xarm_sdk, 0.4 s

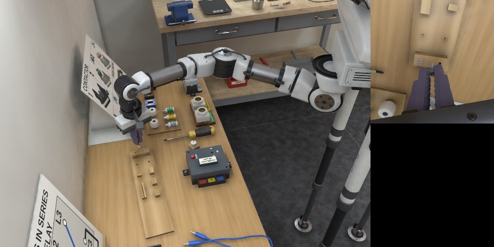R 866 172 99, 0 0 -100, 67 75 1, 8. Base. Camera 498 966 926, 17 -72 -67, -98 -18 -6
arm.set_servo_cartesian([865.8, 171.6, 98.7, 179.7, 0.0, 138.2])
arm.set_gripper_position(61)
base.move(0.0, 0.0, 0.0)

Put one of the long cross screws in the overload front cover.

arm.set_servo_cartesian([765.0, 185.5, 113.1, 179.8, -0.1, 173.2])
arm.set_gripper_position(0)
base.move(-0.2, -0.1, 0.0)
